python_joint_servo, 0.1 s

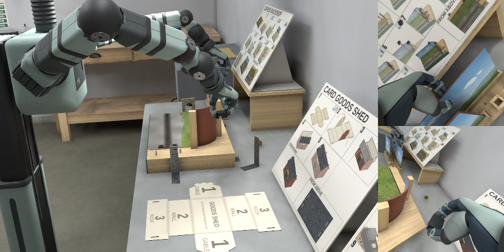R joints 131 39 36 102 17 -13 -39, 546 -144 189, -13 29 -95, 91 42 0, 26, tips 13 18 104, 20 56 105, 5 56 105, -9 37 47. L joints 97 56 87 58 58 0 -88, 620 453 156, -1 1 -100, -100 1 1, 20, tips 12 -23 104, 20 -56 105, 5 -55 105, -8 -34 56. Torso joints 783. Base. Camera 406 -1306 590, 4 94 -35, 100 -6 -5
right.servo_j([2.289, 0.683, 0.621, 1.789, 0.294, -0.233, -0.683])
right.gripper.move(0.026)
right.move_thumb(0.013, 0.018, 0.104)
right.move_index(0.020, 0.056, 0.105)
right.move_middle(0.005, 0.056, 0.105)
right.move_ring(-0.009, 0.037, 0.047)
left.servo_j([1.690, 0.985, 1.517, 1.020, 1.005, -0.005, -1.538])
left.gripper.move(0.020)
left.move_thumb(0.012, -0.023, 0.104)
left.move_index(0.020, -0.056, 0.105)
left.move_middle(0.005, -0.055, 0.105)
left.move_ring(-0.008, -0.034, 0.056)
torso.move(0.783)
base.move(0.000, 0.000, 0.000)

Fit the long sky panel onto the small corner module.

right.servo_j([2.291, 0.684, 0.621, 1.792, 0.294, -0.232, -0.683])
right.gripper.move(0.011)
right.move_thumb(0.014, 0.027, 0.102)
right.move_index(0.019, 0.051, 0.104)
right.move_middle(0.005, 0.052, 0.104)
left.servo_j([1.665, 0.998, 1.514, 1.038, 0.973, -0.004, -1.531])
